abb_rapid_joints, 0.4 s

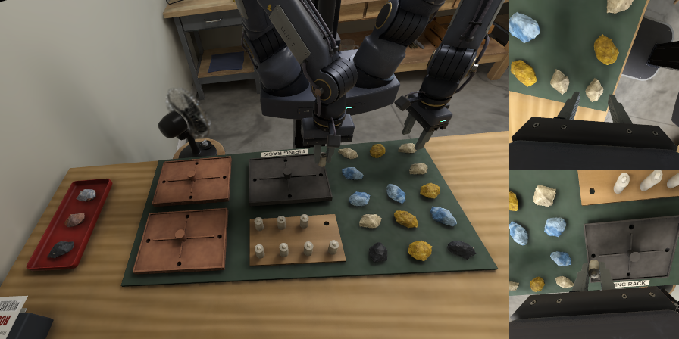R joints -18 38 5 106 -30 48 43, 427 -72 103, 0 0 -100, 1 -100 0, 18. L joints -4 27 -2 129 -39 31 -44, 342 200 62, 0 0 -100, -99 -17 0, 53. Torso joints 534. Base. Camera 875 -195 615, -64 -8 -77, 0 99 -11
T_ROB_R: MoveAbsJ [-17.8,38.2,4.5,105.9,-29.7,47.5,43.5], vmax, fine, tool0;
T_ROB_R: g_MoveTo 18.4;
T_ROB_L: MoveAbsJ [-3.9,26.5,-2.4,128.8,-38.9,31.3,-43.7], vmax, fine, tool0;
T_ROB_L: g_MoveTo 53.4;
Set_torso [534.4];
Set_base [0.0,0.0,0.0];

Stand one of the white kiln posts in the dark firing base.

T_ROB_R: MoveAbsJ [-18.0,42.9,2.6,106.7,-31.7,42.0,45.4], vmax, fine, tool0;
T_ROB_R: g_MoveTo 0.0;
Set_base [-0.1,0.2,0.0];
